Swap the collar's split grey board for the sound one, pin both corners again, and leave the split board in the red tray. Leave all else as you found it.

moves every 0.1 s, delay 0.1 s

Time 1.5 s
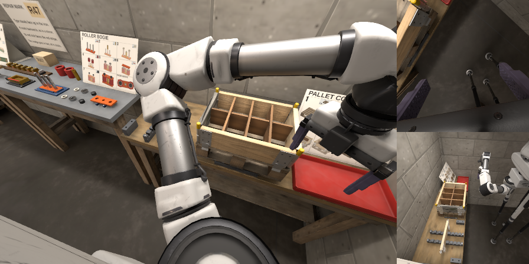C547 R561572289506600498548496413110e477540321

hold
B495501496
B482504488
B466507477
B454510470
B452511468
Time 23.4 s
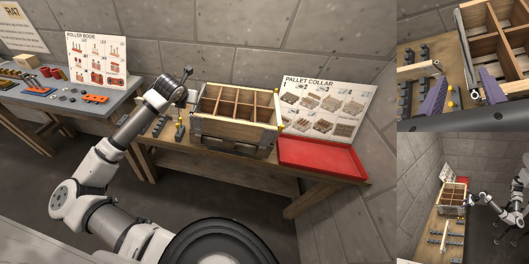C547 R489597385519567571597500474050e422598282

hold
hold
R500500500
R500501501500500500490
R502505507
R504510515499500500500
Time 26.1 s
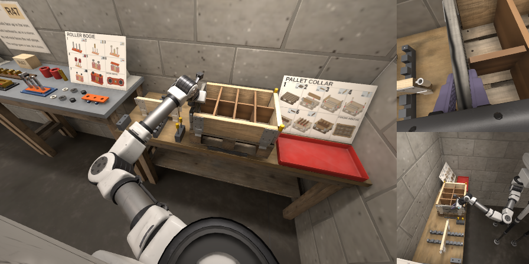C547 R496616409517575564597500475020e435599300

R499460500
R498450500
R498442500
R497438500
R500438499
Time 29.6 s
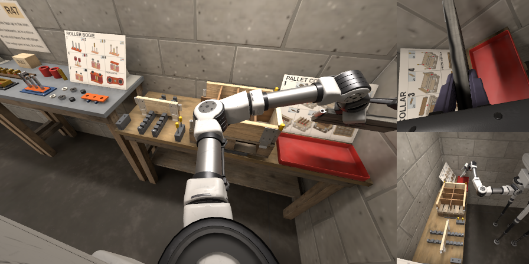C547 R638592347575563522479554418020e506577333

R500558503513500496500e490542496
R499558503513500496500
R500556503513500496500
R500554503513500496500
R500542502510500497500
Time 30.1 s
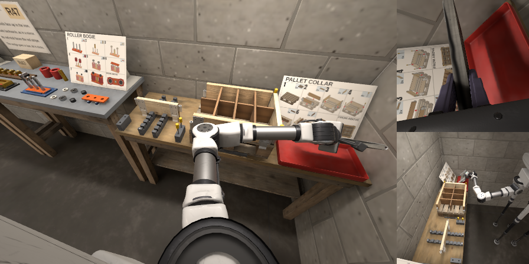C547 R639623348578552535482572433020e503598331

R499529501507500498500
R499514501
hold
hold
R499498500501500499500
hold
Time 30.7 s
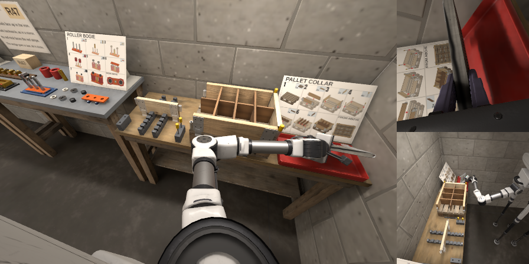C547 R639634349579548538483577439020e502609327

hold
R499498500500500499500
R500502501
R500509502
R501518503
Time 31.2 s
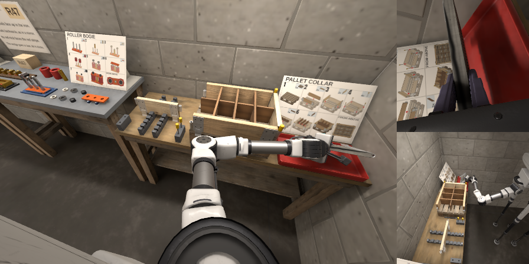C547 R639635349579547539483578439020e502610327

R501524505
R501523505
R501517505
R501511504
R500508504
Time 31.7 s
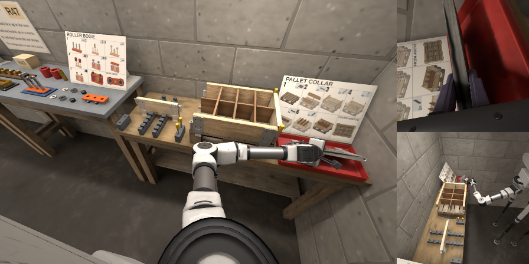C547 R640645351579547539483578439020e502615324

R500507502500500499536
hold
hold
hold
R500500500500500500500
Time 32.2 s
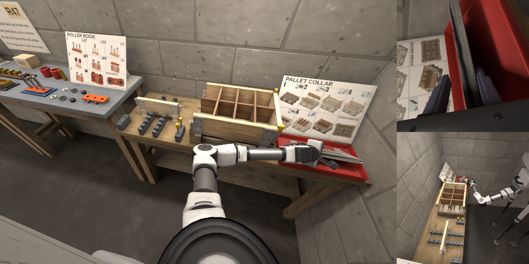C547 R640647352580546538484578439047e502617324

hold
R500500501501500500519
R500500501503500499500e500501500
R501500502503500499524
R501499503
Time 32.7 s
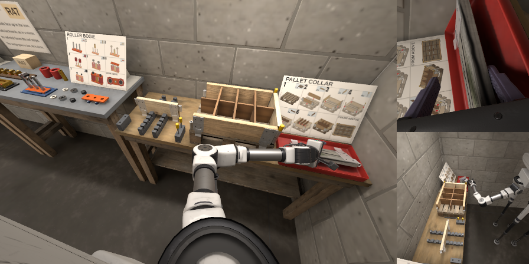C547 R640648352580545539484579441083e502617324

R501499502499500500510
R500499500495500501500
R499500497490500503500
R499501497486500504500
R499503496483500505500
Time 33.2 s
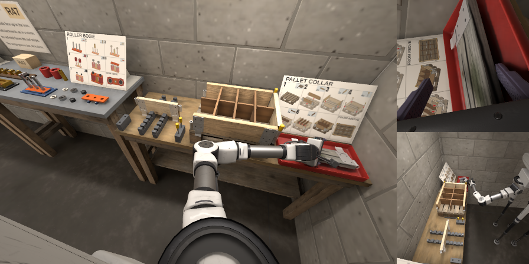C547 R640648352579550535482574435100e503614325

R499504496481500505500
R498502495481500505500
R498498495483500504500
R499496496488500503500
R500497498494500502500
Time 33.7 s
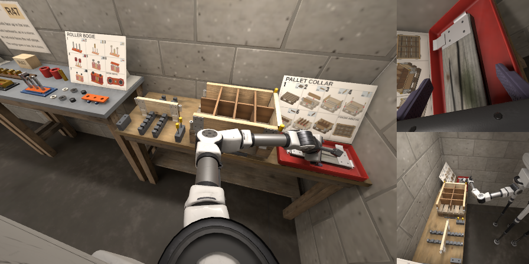C547 R639648350575564518478550416100e505603329

hold
hold
R499491498500498499500
R498480495499496498460
R496464491498492497460
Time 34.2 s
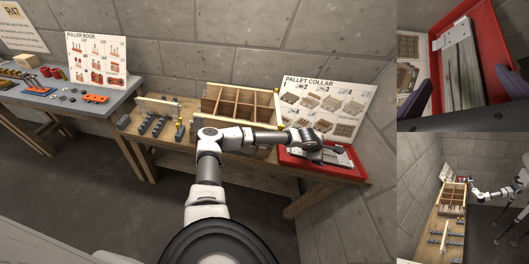C547 R639645349574565518479547414100e506602329

R496453488497489497460
R495445490497485495500
R494443494496483494500
R493442497496481494460e503485503
R492443498496481494500e505480504
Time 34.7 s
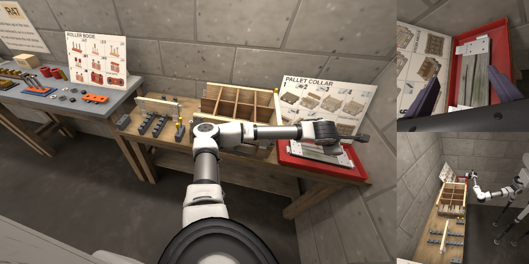C547 R637621345573561531503542409068e504598331

R489447499496481494500
R485452502495481494500
R479458507495481494500
R473465511496481494500
R465473516496481494500
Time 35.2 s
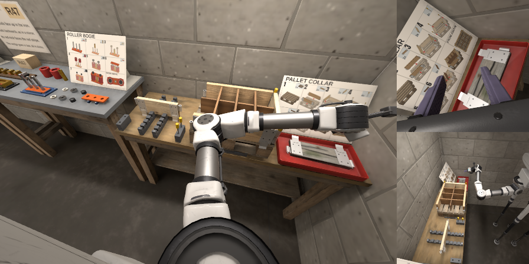C547 R629596347566557550537533413050e505589332

R459479519496481494500
R452486523496481494500
R448491526496481494500
R446495528496481494500
R445497528496482494500
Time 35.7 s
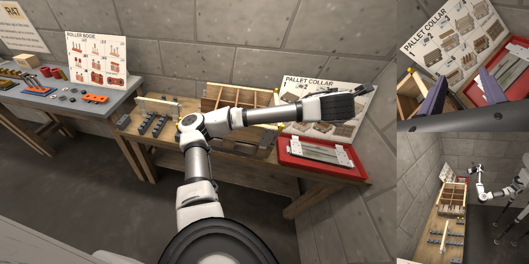C547 R606587358553554565566522428050e494589332

R445498528496482495500
R444498528496482495500
R445499528496481495500
R445499528496481495500
R446501527496480495500
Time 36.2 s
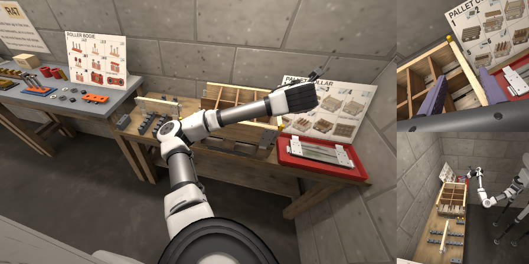C547 R579586371536555576587510452050e477593328

R447501527497480496500
R449502526497480496500e476494492
R450503526498480497500e477484493
R451503526498480497500e477479493
R452504525498480498500e478477493
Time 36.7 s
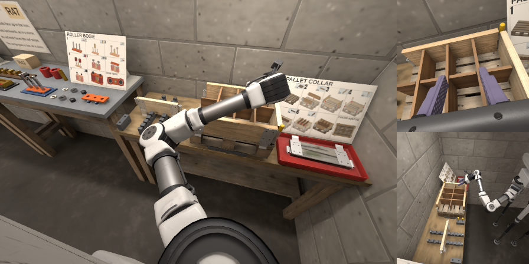C547 R553587385513557581599502484050e465593324

R453505524497480498500e479471493
R454506523497479498500e486476495
R455505522498479498500e488477495
R457506522498480498500e491473496
R457506522498480499500
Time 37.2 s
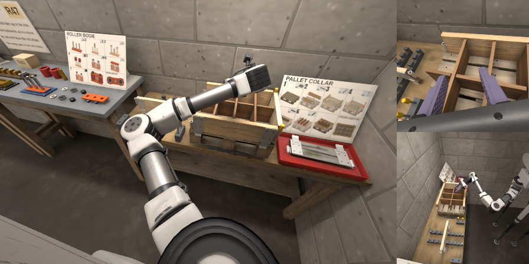C547 R530589397486560579598498519050e456580321

R459506521498480499500e499480499
R459510520498480499500e500480499
R459506521499479499500e501478499
R459506520499479499500e506484502
R460506520498480499500e508484503
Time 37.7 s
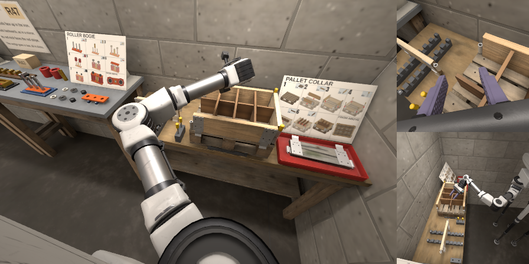C547 R509593407461563568585497552050e455570320

R460507520498480499500e509490504
R460506520498480499500e512496506
R461508519498480499500
R461510518498480499500
R463514516499479499500
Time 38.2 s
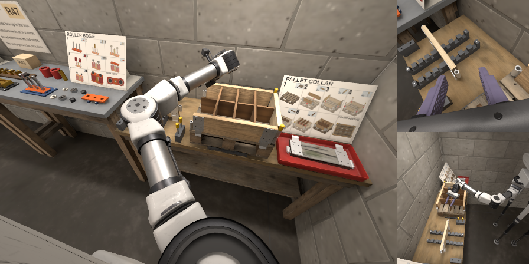C547 R489597417442566548562498578050e460566322

R466520514499479499500
R471530510499480499500
R476538506499482499500
R482535503499486500500
R488526501499490500500
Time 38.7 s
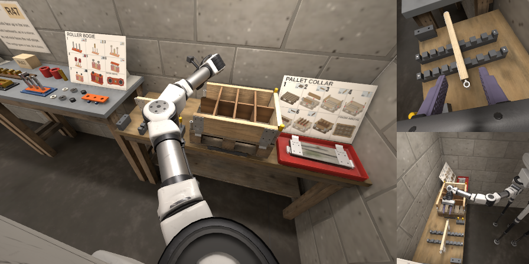C547 R474610422431568524532499595050e471572327

R494513501500495500500
R498505500500498500500
hold
R501500500
hold
R496503501500500500490
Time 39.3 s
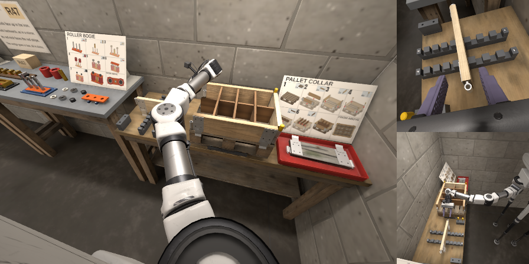C547 R471615422429568519526500597050e475576329

R487507503
R474514506
R462521509
R454526511
R451528512500499500500
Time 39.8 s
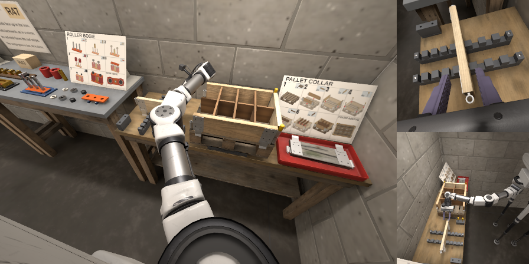C547 R463620425429568519525500597040e473578329

R456525511
R466522508
R478518506
R487517504
R493513502
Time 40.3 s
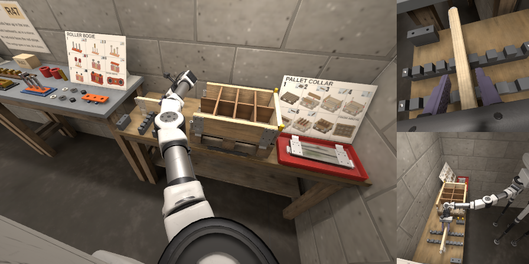C547 R443632429429568518524500597040e476584329

R497507501
hold
hold
R500500501500500500460
hold
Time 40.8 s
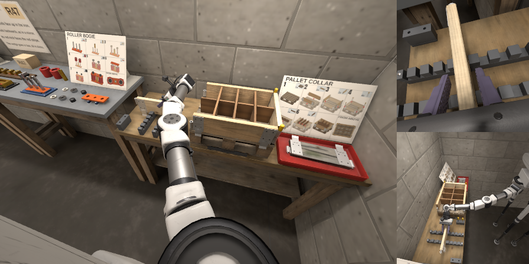C547 R441636430429568518525500597040e477586329

hold
hold
hold
hold
R500495499
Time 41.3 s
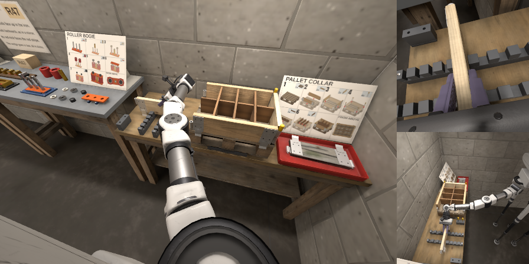C547 R441636430429568518525500597020e478586329

R500487499
R500476500
R500466500
R500456500
R500447499
